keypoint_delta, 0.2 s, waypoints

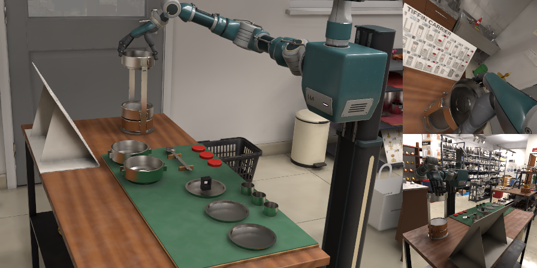R -215 439 2026, -6 100 0, -100 -6 -4, 96, tips 15 -20 119, 21 113 120, 4 114 121, -13 111 120, -28 105 102. Base. Camera 737, 2 34 94, 100 -5 0

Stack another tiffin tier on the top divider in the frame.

R500505500t496520505i499484505m501492502r501489503l500501499 B500500500
